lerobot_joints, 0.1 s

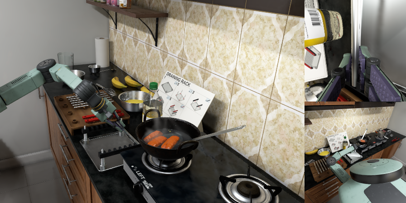R joints -23 109 85 105 108 87 4, 782 -247 81, 62 3 -79, -78 -4 -62, 11. Torso joints 572. Base. Camera 364 -1334 699, 43 81 -39, 89 -46 4
{"j1.pos": -22.8, "j2.pos": 109.4, "j3.pos": 84.8, "j4.pos": 104.5, "j5.pos": 108.1, "j6.pos": 87.2, "j7.pos": 3.5, "grip.pos": 9, "t1.pos": 571.6, "forward.pos": 0.0, "left.pos": 0.0, "turn_left.pos": 0.0}

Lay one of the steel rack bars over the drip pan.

{"j1.pos": -22.8, "j2.pos": 109.3, "j3.pos": 84.9, "j4.pos": 104.6, "j5.pos": 108.2, "j6.pos": 87.1, "j7.pos": 3.4, "grip.pos": 5, "t1.pos": 571.6, "forward.pos": -0.1, "left.pos": 0.1, "turn_left.pos": 0.0}
